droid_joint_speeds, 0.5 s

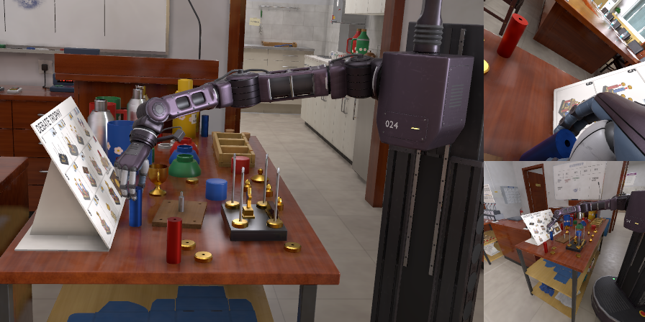R joints 76 52 -85 46 110 -48 -38, 615 -397 841, 0 0 -100, 93 38 0, 22, tips 13 21 104, 20 56 105, 5 56 105, -8 35 48, -18 35 43. Torso joints 607. Base. Camera 1400 667 1245, -71 -66 -23, -69 72 5

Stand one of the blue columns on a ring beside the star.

[0.34, 0.37, -0.20, 1.03, -0.50, -0.01, 0.93, 0.90, 0.000, 0.000, 0.000, 0.000, 0.000, 0.000, 0.000, 0.000, 0.000, 0.000, 0.002, -0.002, -0.001, 0.001, -0.003, 0.000, 0.000, 0.000, 0.000]
